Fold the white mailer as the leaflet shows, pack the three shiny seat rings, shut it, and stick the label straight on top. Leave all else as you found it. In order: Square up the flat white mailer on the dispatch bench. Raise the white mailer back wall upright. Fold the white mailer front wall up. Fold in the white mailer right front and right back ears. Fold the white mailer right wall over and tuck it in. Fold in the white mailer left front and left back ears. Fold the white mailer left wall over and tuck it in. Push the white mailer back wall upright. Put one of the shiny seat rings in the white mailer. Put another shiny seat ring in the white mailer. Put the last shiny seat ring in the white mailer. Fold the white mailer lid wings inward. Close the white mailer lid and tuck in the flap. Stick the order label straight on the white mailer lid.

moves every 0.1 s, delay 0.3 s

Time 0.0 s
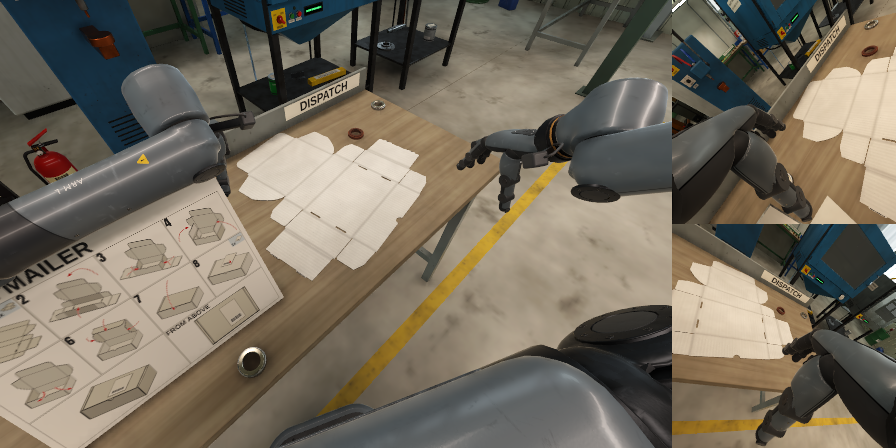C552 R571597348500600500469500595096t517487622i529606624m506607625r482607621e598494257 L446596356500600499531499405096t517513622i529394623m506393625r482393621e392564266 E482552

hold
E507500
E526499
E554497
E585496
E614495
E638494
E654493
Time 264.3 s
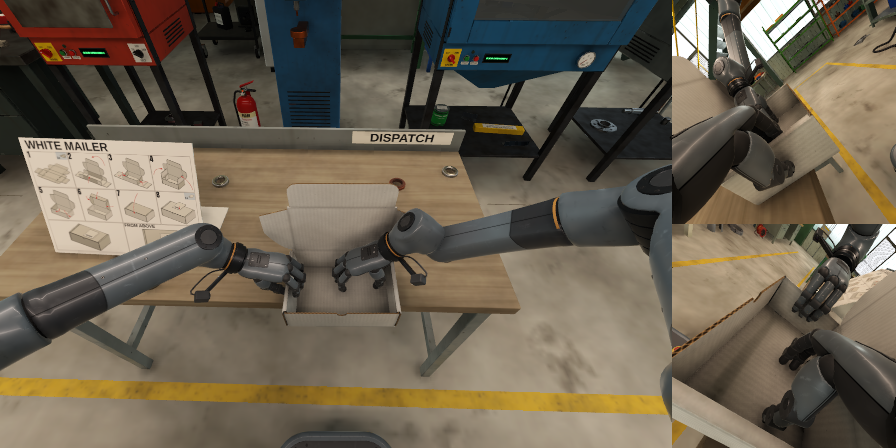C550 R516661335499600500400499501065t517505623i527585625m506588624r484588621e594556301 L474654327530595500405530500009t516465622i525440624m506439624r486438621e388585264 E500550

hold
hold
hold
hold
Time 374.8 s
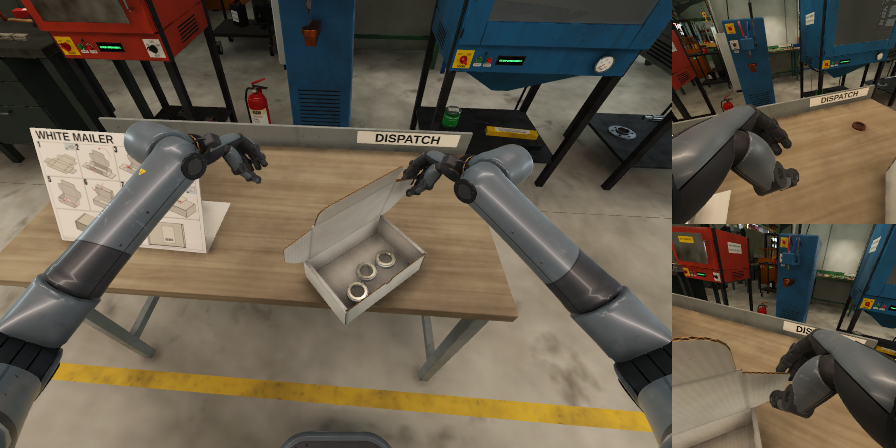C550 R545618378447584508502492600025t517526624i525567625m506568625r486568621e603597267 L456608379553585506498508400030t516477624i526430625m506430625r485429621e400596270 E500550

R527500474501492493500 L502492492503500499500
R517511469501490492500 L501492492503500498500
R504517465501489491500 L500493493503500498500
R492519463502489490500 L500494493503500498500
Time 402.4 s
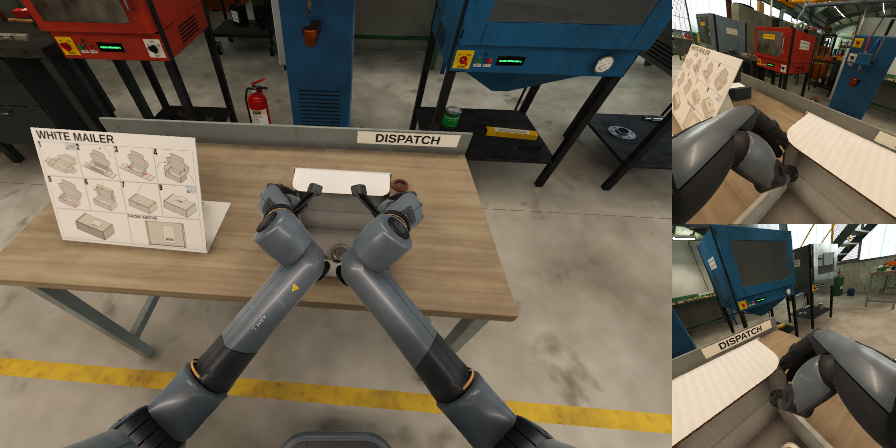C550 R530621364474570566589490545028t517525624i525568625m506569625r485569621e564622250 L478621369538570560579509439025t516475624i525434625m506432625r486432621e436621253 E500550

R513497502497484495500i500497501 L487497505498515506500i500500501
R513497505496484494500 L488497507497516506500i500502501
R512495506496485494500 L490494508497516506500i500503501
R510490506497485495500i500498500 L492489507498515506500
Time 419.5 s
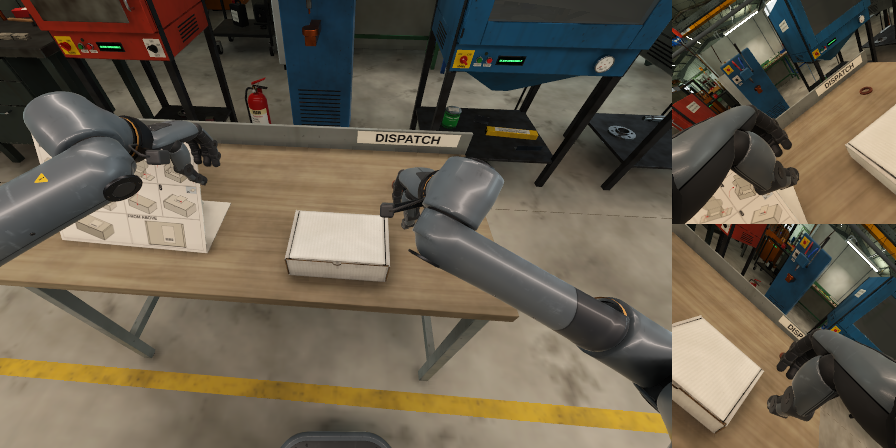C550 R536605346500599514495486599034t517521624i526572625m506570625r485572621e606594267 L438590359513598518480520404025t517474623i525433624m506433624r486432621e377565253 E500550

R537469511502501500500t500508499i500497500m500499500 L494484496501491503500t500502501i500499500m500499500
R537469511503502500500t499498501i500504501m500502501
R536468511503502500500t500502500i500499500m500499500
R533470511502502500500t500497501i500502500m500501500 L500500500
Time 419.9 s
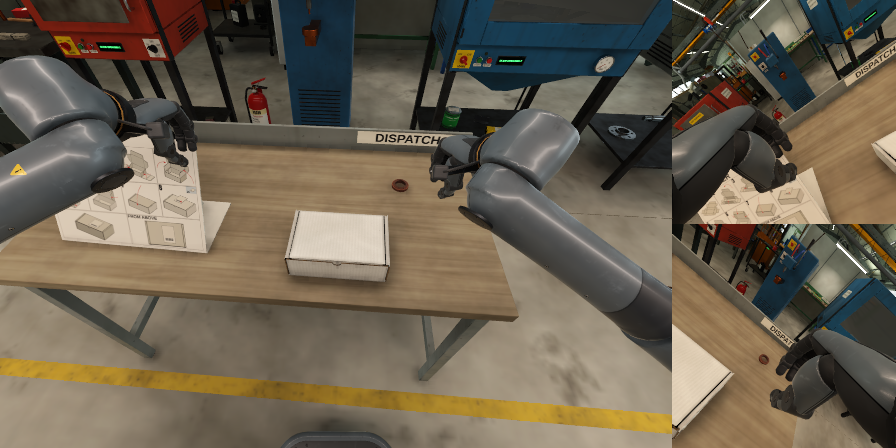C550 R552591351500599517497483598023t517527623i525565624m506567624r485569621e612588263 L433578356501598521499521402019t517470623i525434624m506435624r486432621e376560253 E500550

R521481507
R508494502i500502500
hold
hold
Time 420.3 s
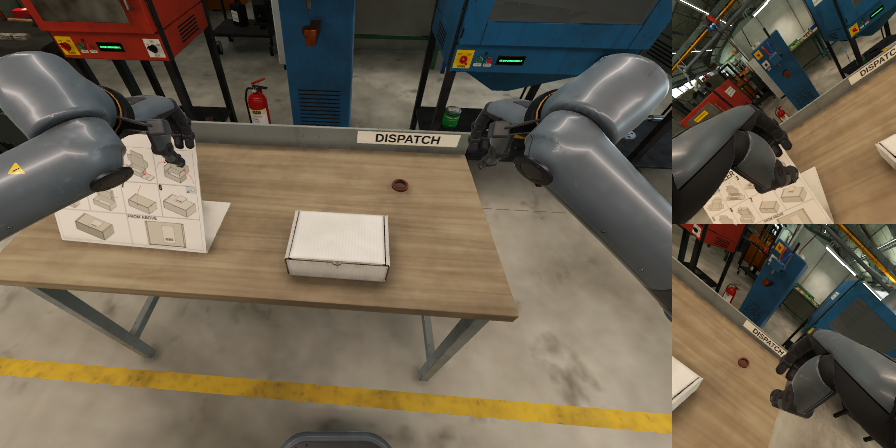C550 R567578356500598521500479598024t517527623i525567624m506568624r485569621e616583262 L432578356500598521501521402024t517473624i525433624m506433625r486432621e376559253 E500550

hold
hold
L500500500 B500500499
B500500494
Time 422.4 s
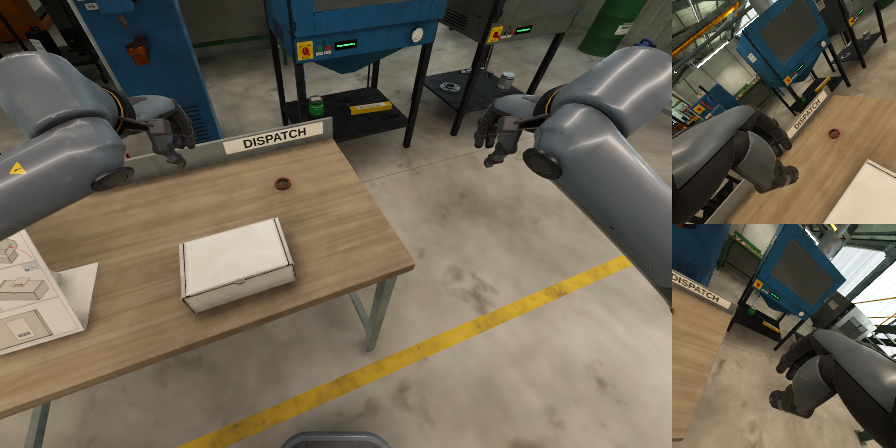C550 R568578356500598521500479598026t517526624i525568624m506569624r485569621e618582258 L433578356500598521500521402024t517474624i525433624m506433625r486432621e377559257 E500550

B500500414
B500500412
B500500412
B500500413
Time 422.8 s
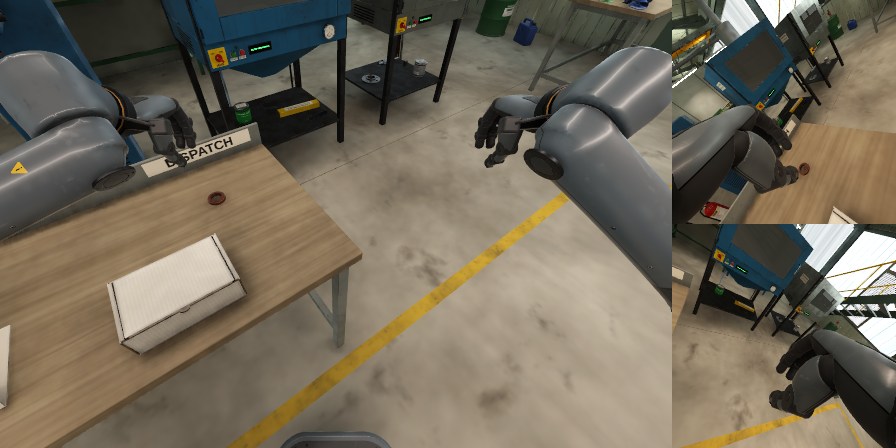C550 R568578356500598521500479598026t517526624i525568624m506569624r485569621e617582261 L433578356500598521500521402024t517474624i525433624m506433625r486432621e376559254 E500550

B500500414
B500500415
B500500417
R500499500 B500500420
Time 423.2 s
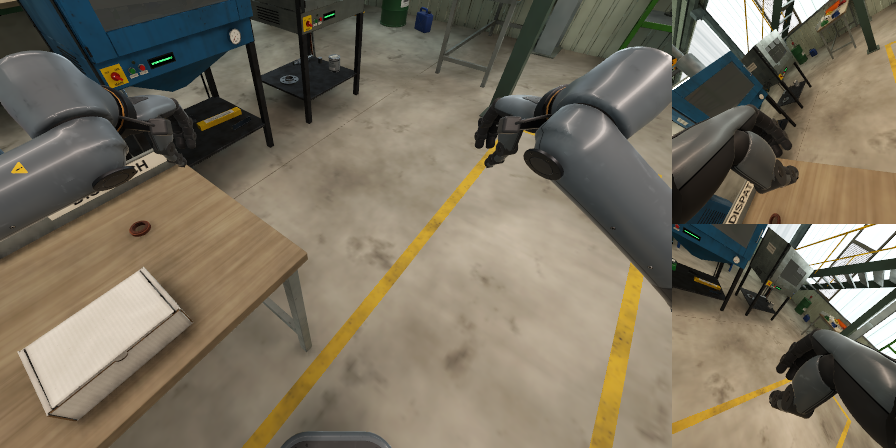C550 R568578356500598521500479598026t517526624i525568624m506569624r485569621e617582261 L433578356500598521500521402024t517474624i525433624m506433625r486432621e376559254 E500550

B500500423
B500500426
B500500429
B500500433
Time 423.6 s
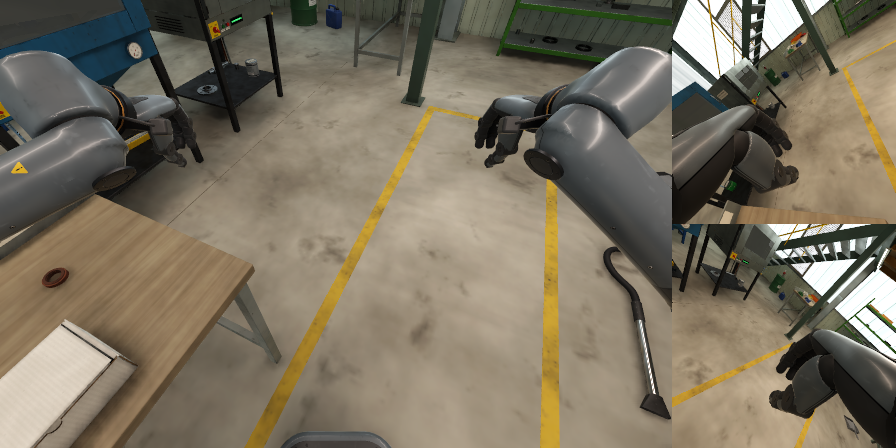C550 R568578356500598521500479598026t517526624i525568624m506569624r485569621e617582261 L433578356500598521500521402024t517474624i525433624m506433625r486432621e376559254 E500550

B500500438
R499500500 L499500499 B500500444
B500500449
B500500454
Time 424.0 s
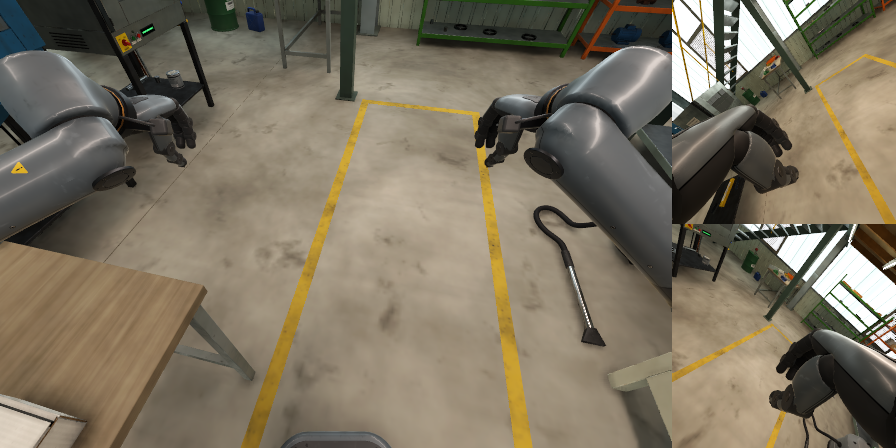C550 R568578356500598521500479598026t517526624i525568624m506569624r485569621e618582259 L433578356500598521500521402024t517474624i525433624m506433625r486432621e377559256 E500550

B500500459
L499500500 B500500465
B500500472
R499500500 B500500479
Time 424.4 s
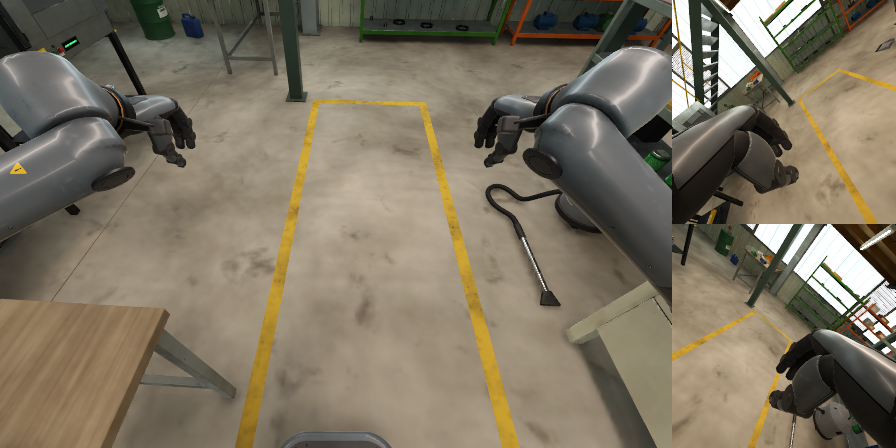C550 R568578356500598521500479598026t517526624i525568624m506569624r485569621e617582260 L433578356500598521500521402024t517474624i525433624m506433625r486432621e376559255 E500550

B500500485
R498499500 L498500499 B500500491
hold
hold
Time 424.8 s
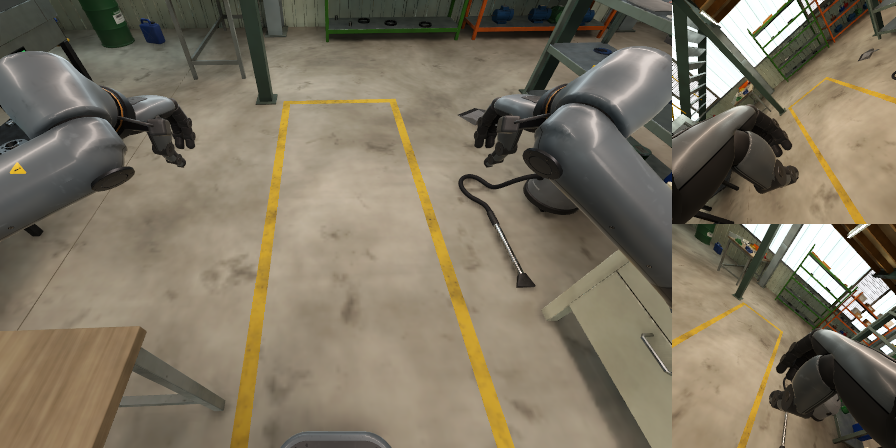C550 R567578356500598521500479598026t517526624i525568624m506569624r485569621e617582261 L433578356500598521500521402024t517474624i525433624m506433625r486432621e375559253 E500550

B500500500
B498500500
B494500500
B489500500
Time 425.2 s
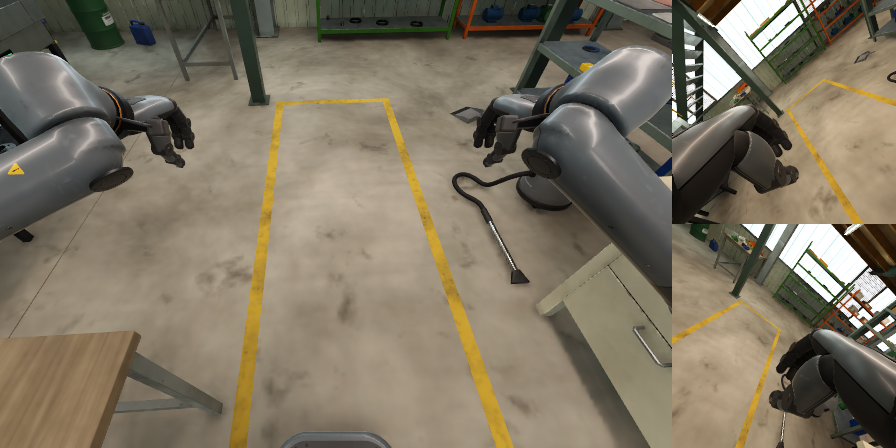C550 R567578356500598521500479598026t517526624i525568624m506569624r485569621e617582262 L432578356500598521500521402024t517474624i525433624m506433625r486432621e376559253 E500550

B484500500
B479500500
B473500500
B468500499
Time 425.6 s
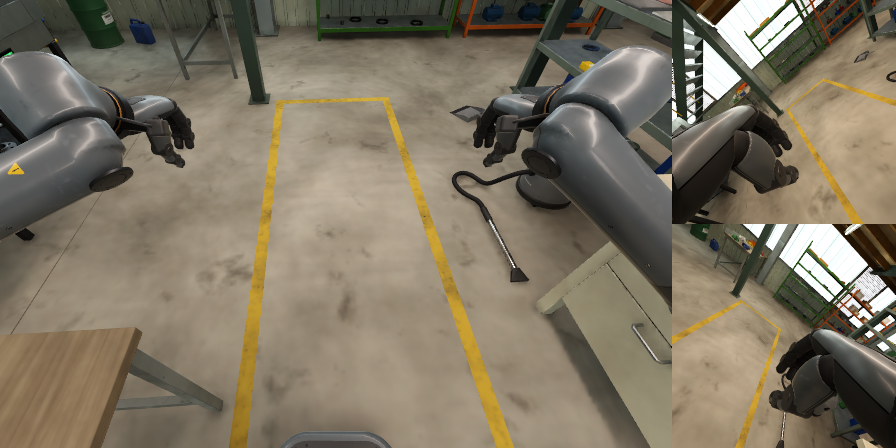C550 R567578356500598520500480598026t517526624i525568624m506569624r485569621e617582261 L432579355500598521500521402024t517474624i525433624m506433625r486432621e376559252 E500550

B463500499
B459500499
B455500499
B451500499
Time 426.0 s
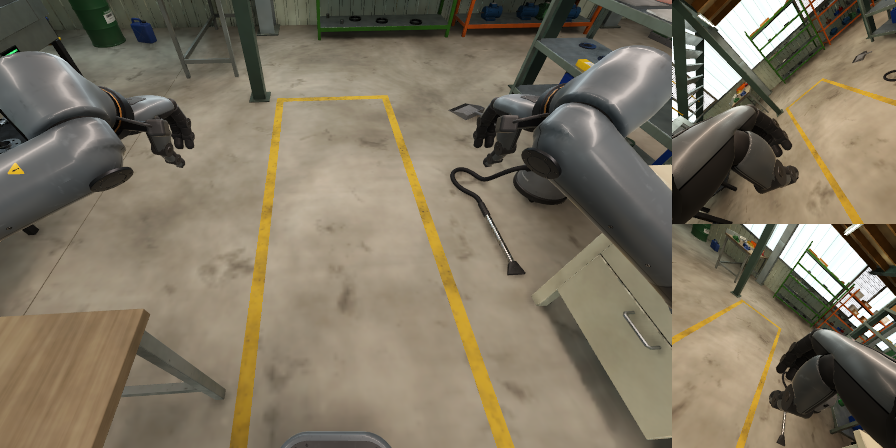C550 R567578356500598520500480598026t517526624i525568624m506569624r485569621e617582263 L432578355500598521500521402024t517474624i525433624m506433625r486432621e376559254 E500550

B447500499
B442500500
B439500500
B436500499
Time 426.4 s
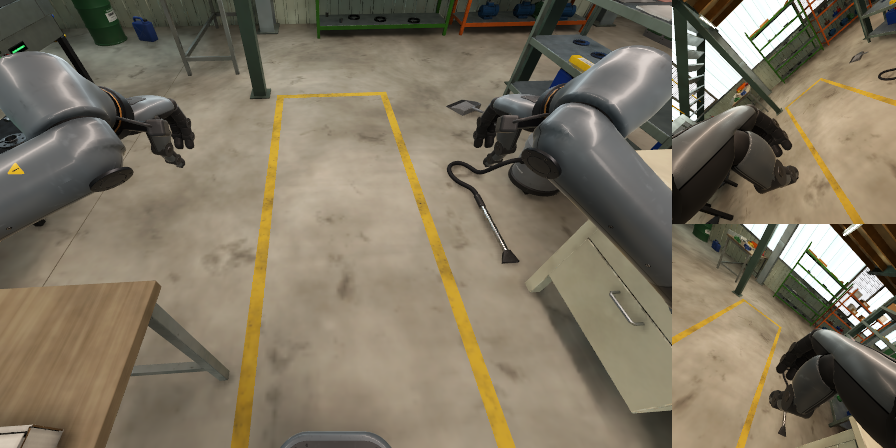C550 R567578356500598521500479598026t517526624i525568624m506569624r485569621e617582264 L432578356500598521500521402024t517474624i525433624m506433625r486432621e376559255 E500550

B434500499
B431500499
B429500499
B427500499
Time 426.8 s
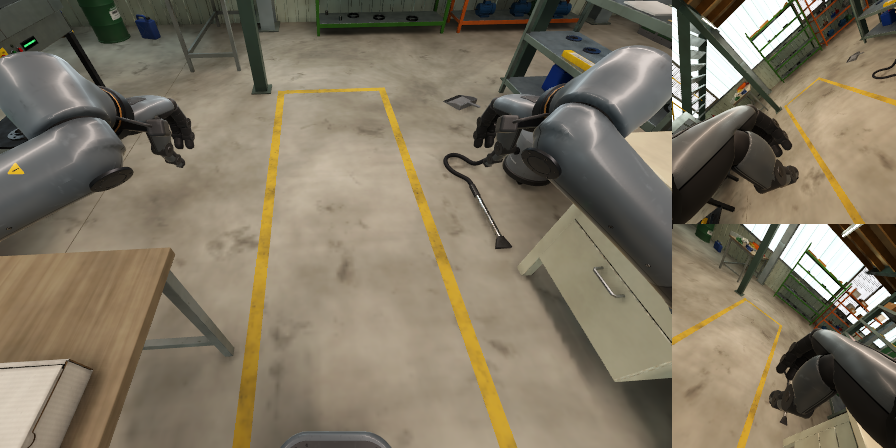C550 R567578356500598521500479598026t517526624i525568624m506569624r485569621e617582265 L432578356500598521500521402024t517474624i525433624m506433625r486432621e376559256 E500550

B426500499
B426500499
B425500499
B424500499
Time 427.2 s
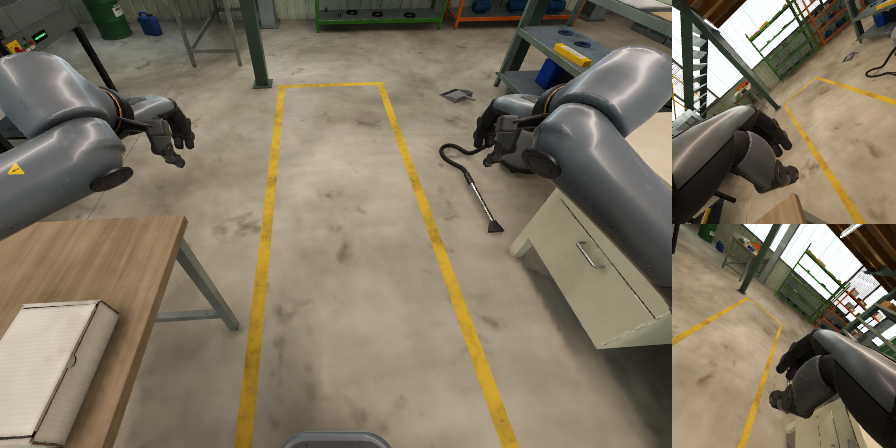C550 R567578356500598521500479598026t517526624i525568624m506569624r485569621e617582266 L432578356500598521500521402024t517474624i525433624m506433625r486432621e376559257 E500550

B424500499
B425500499
B426500499
B427500499
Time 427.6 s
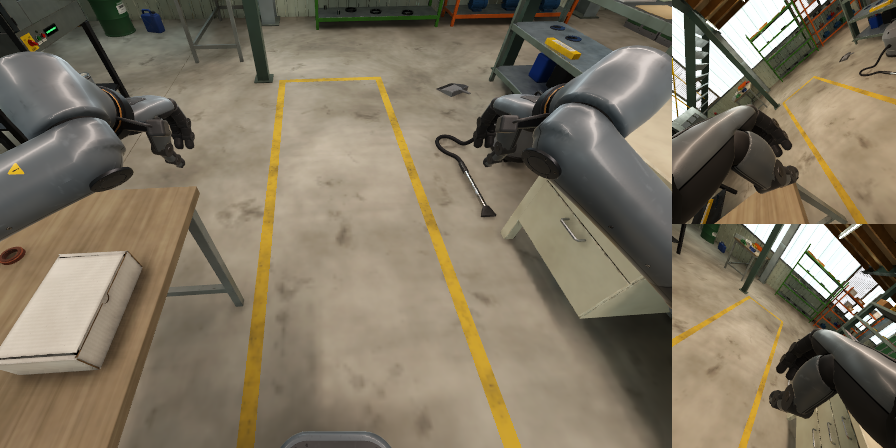C550 R567578356500598521500479598026t517526624i525568624m506569624r485569621e617582266 L432578356500598521500521402024t517474624i525433624m506433625r486432621e376559257 E500550

B429500499
B432500499
B434500499
B436500499
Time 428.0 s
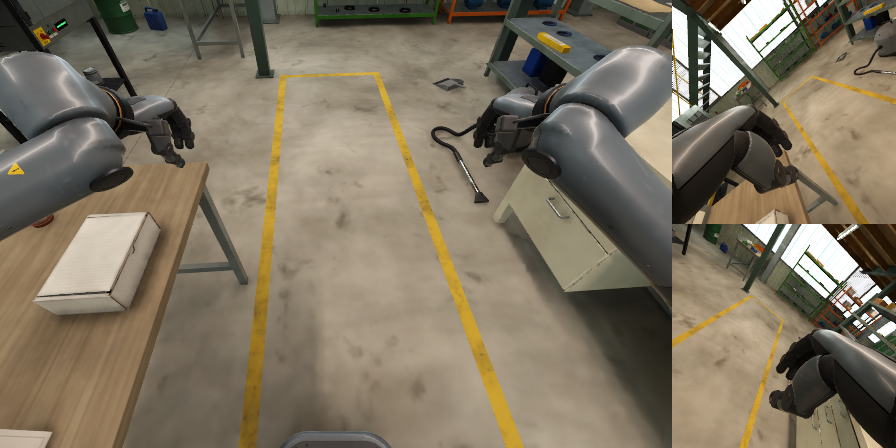C550 R567578356500598521500479598026t517526624i525568624m506569624r485569621e617582266 L432578356500598521500521402024t517474624i525433624m506433625r486432621e376559257 E500550

B438500499
B442500499
B446500499
B450500500
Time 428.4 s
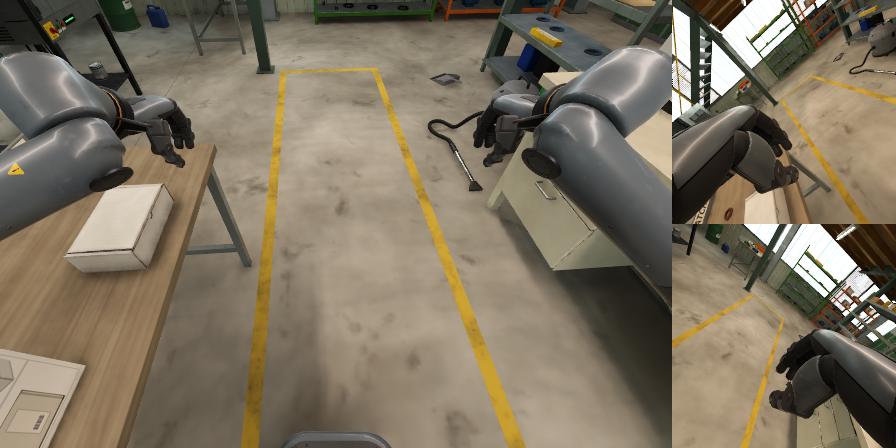C550 R567578356500598521500479598026t517526624i525568624m506569624r485569621e617582265 L432578356500598521500521402024t517474624i525433624m506433625r486432621e376559256 E500550

B454500500
B458500500
B463500499
B468500499
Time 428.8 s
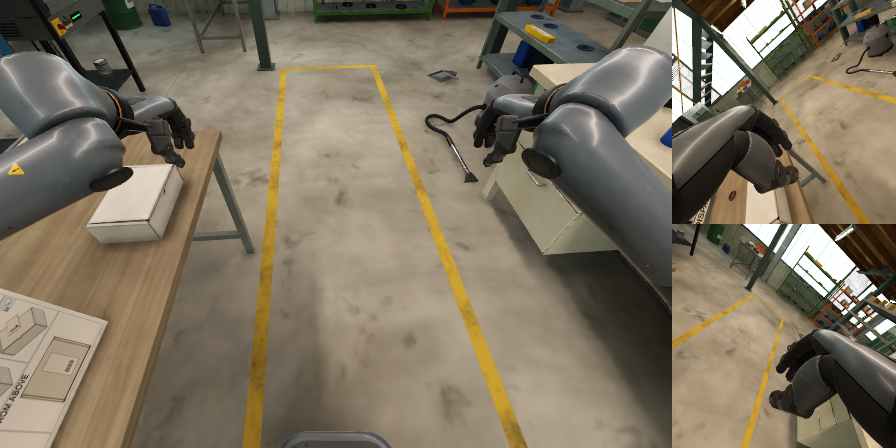C550 R567577356500598521500479598026t517526624i525568624m506569624r485569621e617582265 L432578356500598521500521402024t517474624i525433624m506433625r486432621e376559256 E500550

B473500500
B478500500
B483500500
B488500500
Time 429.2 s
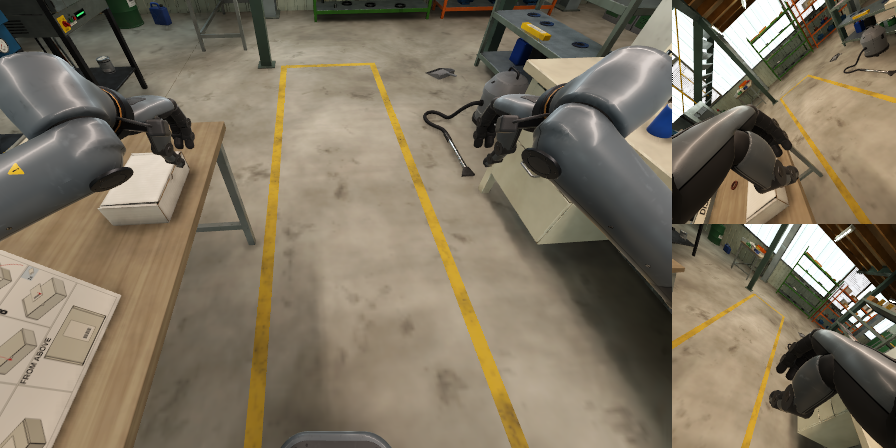C550 R567577356500598521500479598026t517526624i525568624m506569624r485569621e617582262 L432578356500598522500522402024t517474624i525433624m506433625r486432621e376559253 E500550

B494500500
hold
hold
hold
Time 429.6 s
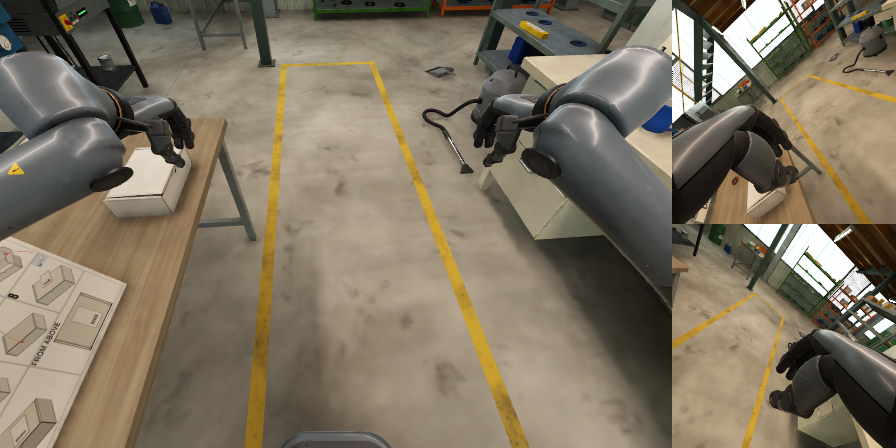C550 R567577356500598521500479598026t517526624i525568624m506569624r485569621e617582263 L432578356500598521500521402024t517474624i525433624m506433625r486432621e376559254 E500550

B500500504
B500500512
B500500523
B500500533
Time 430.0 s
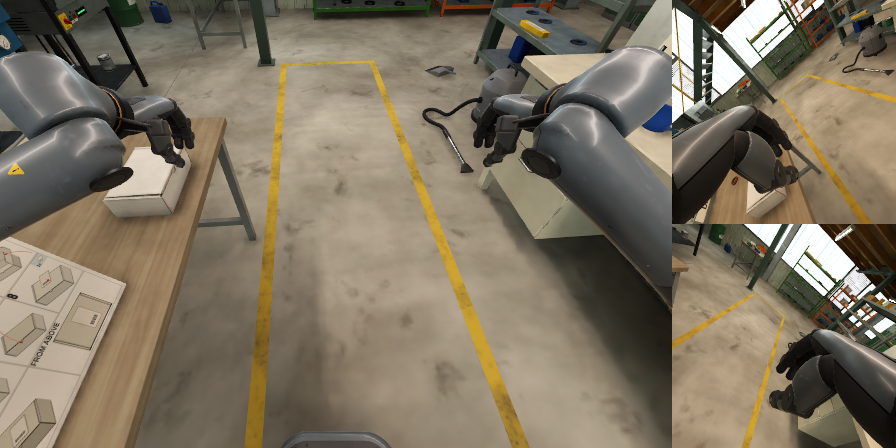C550 R567578356500598521500479598026t517526624i525568624m506569624r485569621e617582261 L432578356500598521500521402024t517474624i525433624m506433625r486432621e376559252 E500550

R498500501 L498501500 B500500542
B500500550
R498499500 B500500557
L499499499 B500500563
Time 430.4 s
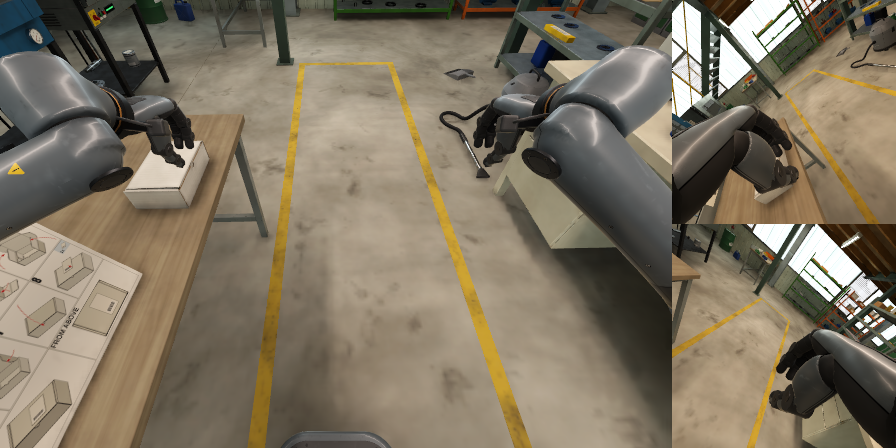C550 R567578356500598521500479598026t517526624i525568624m506569624r485569621e617582260 L432578356500598521500521402024t517474624i525433624m506433625r486432621e376559255 E500550

B500500568
B500500574
B500500578
R499500500 L499500499 B500500581
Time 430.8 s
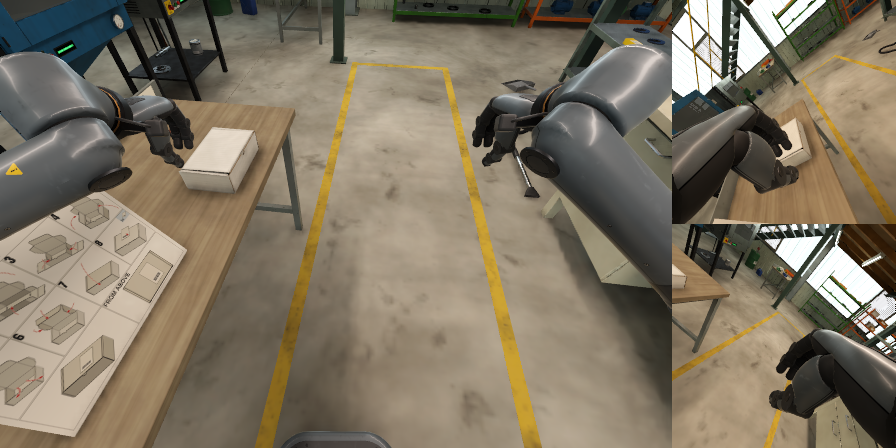C550 R567577356500598521500479598026t517526624i525568624m506569624r485569621e616582262 L432578355500598521500521402024t517474624i525433624m506433625r486432621e375559252 E500550

B500500583
B500500584
B500500584
B500500582
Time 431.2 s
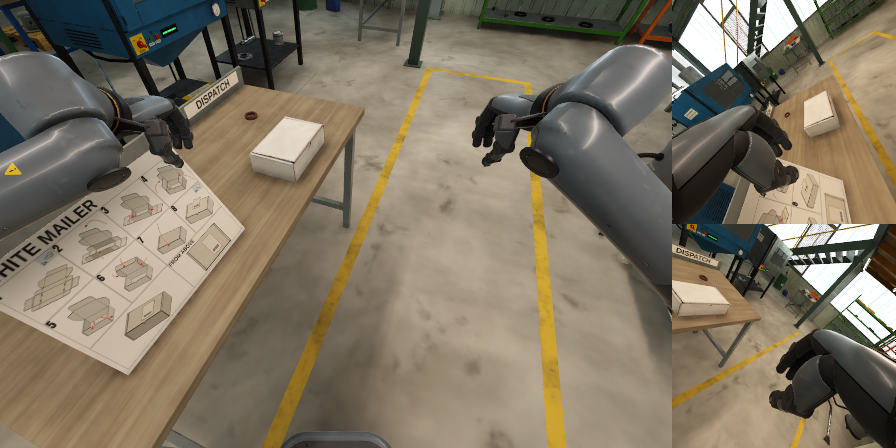C550 R567578357500598521500479598026t517526624i525568624m506569624r485569621e618582259 L432578355500598521500521402024t517474624i525433624m506433625r486432621e377559256 E500550

B500500579
B500500574
B500500569
R501500499 B500500563
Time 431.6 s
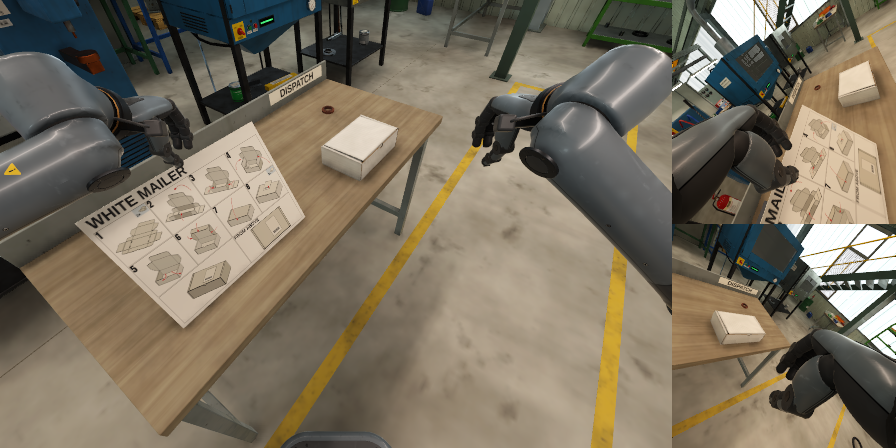C550 R567578357500598521500479598026t517526624i525568624m506569624r485569621e618582259 L432578355500598521500521402024t517474624i525433624m506433625r486432621e377559256 E500550

B500500556
L501500500 B500500549
B500500540
R501500500 B500500532
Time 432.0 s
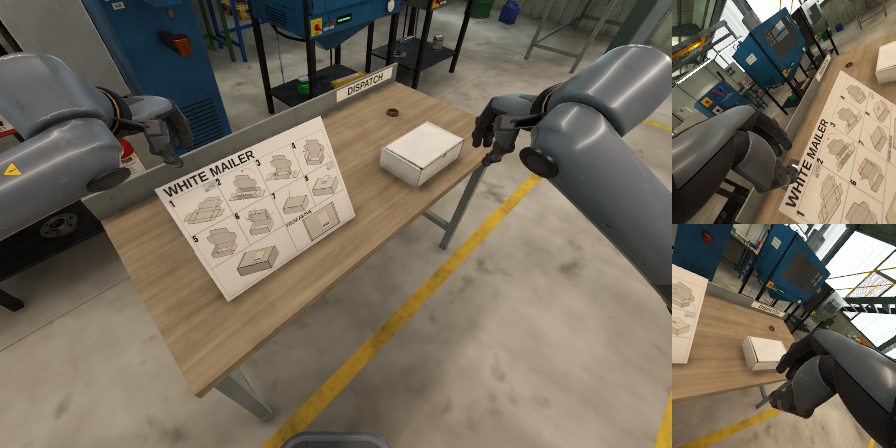C550 R567578356500598521500479598026t517526624i525568624m506569624r485569621e618582260 L432578355500598521500521402024t517474624i525433624m506433625r486432621e376559255 E500550

B500500523
R502500499 L502499500 B500500514
R502500499 L502499501
hold
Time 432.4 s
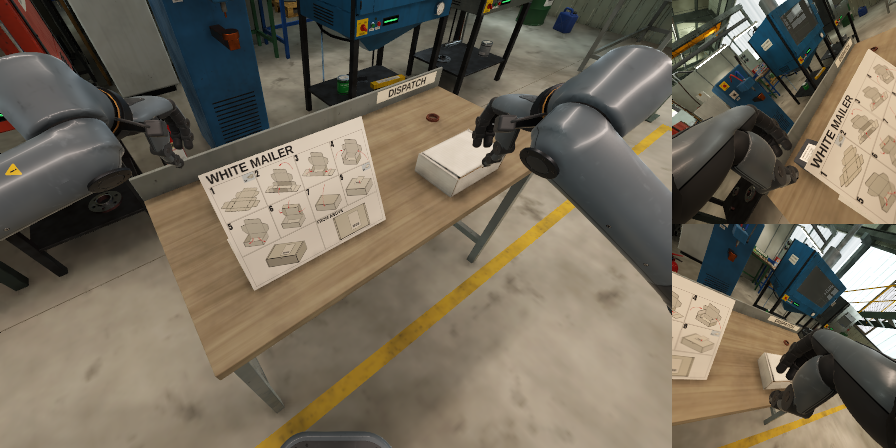C550 R567578356500598521500479598026t517526624i525568624m506569624r485569621e617582261 L432578355500598521500521402024t517474624i525433624m506433625r486432621e376559253 E500550

L501500500
hold
hold
L484515504505505498500
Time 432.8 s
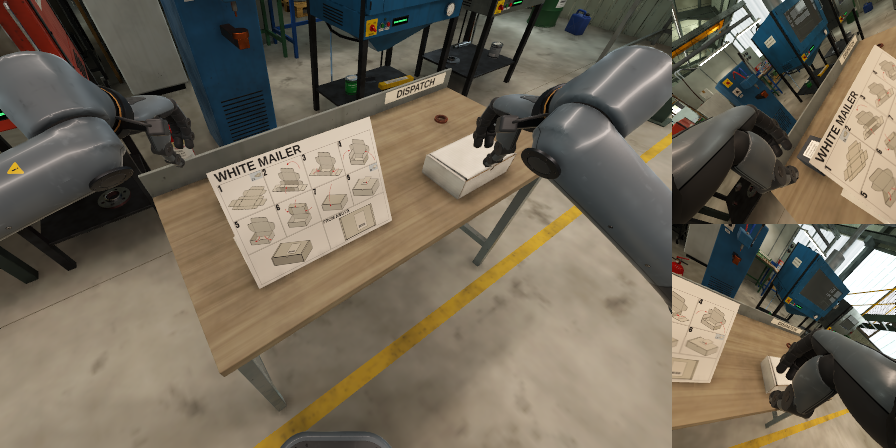C550 R567578356500598521500479598026t517526624i525568624m506569624r485569621e617582262 L432578356500598521500521402024t517474624i525433624m506433625r486432621e375559253 E500550

L470530507510509497500
L463538507512511497500
L466539507513511496500
L475542508513511496500
